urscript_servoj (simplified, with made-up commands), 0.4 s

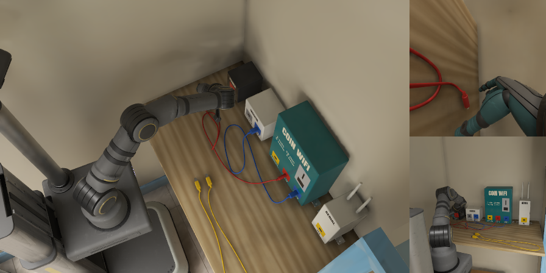R joints -28 48 -17 74 66 67 -154, 535 278 869, 39 31 -87, -61 79 0, 58, tips 14 -8 104, 13 88 104, 6 37 62. Torso joints 493. Base. Camera 251 -518 2254, 13 41 -90, 93 -37 -4
servoj([-0.4874, 0.8341, -0.3022, 1.2998, 1.1588, 1.1710, -2.6862])
rq_move(73)
set_thumb([0.014, -0.008, 0.104])
set_index([0.013, 0.088, 0.104])
set_middle([0.006, 0.037, 0.062])
set_torso([0.493])
set_base([0.000, 0.000, 0.0000])

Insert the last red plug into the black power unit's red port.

servoj([-0.4941, 0.8140, -0.3026, 1.3321, 1.1605, 1.1497, -2.7092])
rq_move(97)
set_thumb([0.013, -0.003, 0.105])
set_index([0.013, 0.077, 0.105])
